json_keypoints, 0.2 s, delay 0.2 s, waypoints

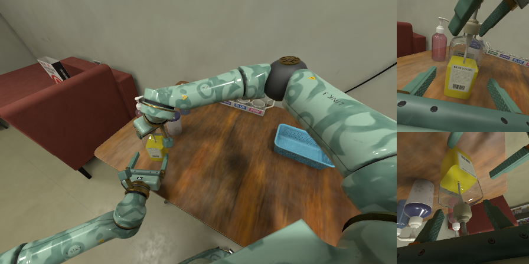R 564 13 171, 50 24 -83, -44 90 -1, 77. L 504 37 90, 91 -38 -13, -39 -92 -2, 100. Base. Head -20 48. Camera 168 -27 554, 63 -23 -74, -34 -94 0
{"right": {"points": [504.2, -15.8, 271.1, 585.7, -31.0, 171.6, 542.6, 56.3, 170.6]}, "left": {"points": [394.7, 83.5, 105.8, 481.0, -17.8, 88.8, 527.8, 92.6, 91.7]}, "base": [0.0, 0.0, 0.000], "head": [-0.349, 0.837]}

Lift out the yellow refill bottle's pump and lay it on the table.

{"right": {"points": [490.9, 10.7, 264.9, 568.6, -34.5, 171.7, 562.1, 62.7, 170.0]}, "left": {"points": [394.8, 83.9, 105.0, 481.0, -17.6, 88.9, 528.0, 92.7, 91.4]}, "base": [-0.6, -0.4, 0.000], "head": [-0.347, 0.837]}
